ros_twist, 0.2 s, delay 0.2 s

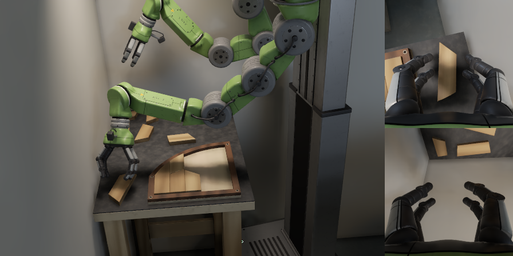R 523 -321 279, 51 -9 -85, 19 98 0, 60, tips 18 -38 147, 18 38 147, -18 38 147, -18 -38 147. L 644 149 68, 23 48 -85, 90 -43 0, 60, tips 19 38 147, 18 -38 147, -18 -38 147, -18 38 147. Base. Camera 636 1415 910, -17 -86 -49, -97 23 -6

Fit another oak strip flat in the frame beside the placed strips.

right_twist: {linear: {x: 0.002, y: 0.000, z: -0.001}, angular: {x: 0.00, y: 0.00, z: 0.00}}
right_gripper: {position: 0.061}
right_thumb: {thumb_x: 0.000, thumb_y: 0.000, thumb_z: 0.000}
right_index: {index_x: 0.000, index_y: 0.000, index_z: 0.000}
right_middle: {middle_x: 0.000, middle_y: 0.000, middle_z: 0.000}
right_ring: {ring_x: 0.000, ring_y: 0.000, ring_z: 0.000}
left_twist: {linear: {x: -0.008, y: 0.001, z: -0.095}, angular: {x: 0.00, y: 0.00, z: 0.00}}
left_gripper: {position: 0.059}
left_thumb: {thumb_x: 0.000, thumb_y: -0.008, thumb_z: 0.000}
left_index: {index_x: 0.000, index_y: 0.000, index_z: 0.000}
left_middle: {middle_x: 0.000, middle_y: 0.008, middle_z: 0.000}
left_ring: {ring_x: 0.000, ring_y: -0.008, ring_z: 0.000}
cmd_vel: {linear: {x: 0.000, y: 0.000}, angular: {z: 0.00}}
